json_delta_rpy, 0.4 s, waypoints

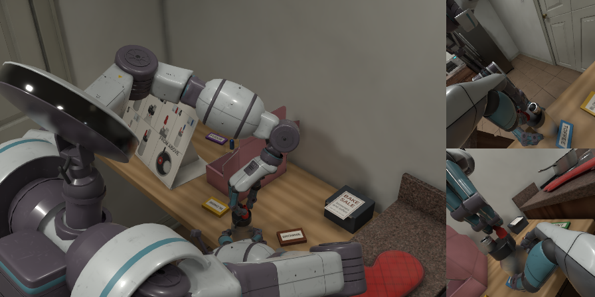R 584 105 69, 73 56 -38, 61 -79 0, 59, tips 21 16 153, 30 96 155, 6 96 154. L 587 94 194, 1 0 -100, 96 -29 0, 5, tips 22 -46 153, 34 -70 154, 8 -72 154. Base. Camera -280 -701 1299, 56 57 -60, 69 -72 -3

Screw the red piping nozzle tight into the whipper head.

{"right": {"position": {"x": 0.3, "y": 0.0, "z": -0.2}, "rotation": {"roll": 0.1, "pitch": 0.2, "yaw": 0.1}, "grip": 0.38, "thumb": {"thumb_x": 3.3, "thumb_y": 35.0, "thumb_z": -6.9}, "index": {"index_x": -0.8, "index_y": -22.5, "index_z": -4.0}, "middle": {"middle_x": 0.9, "middle_y": -11.3, "middle_z": -2.0}}, "left": {"position": {"x": -1.0, "y": -0.1, "z": 11.2}, "rotation": {"roll": 0.0, "pitch": -0.5, "yaw": 22.8}, "grip": 0.07, "thumb": {"thumb_x": 0.4, "thumb_y": 2.1, "thumb_z": 0.0}, "index": {"index_x": 0.1, "index_y": -1.0, "index_z": -0.3}, "middle": {"middle_x": -0.1, "middle_y": -2.1, "middle_z": 0.2}}, "base": {"forward": 0.0, "left": -0.1, "turn_left": 0.0}}
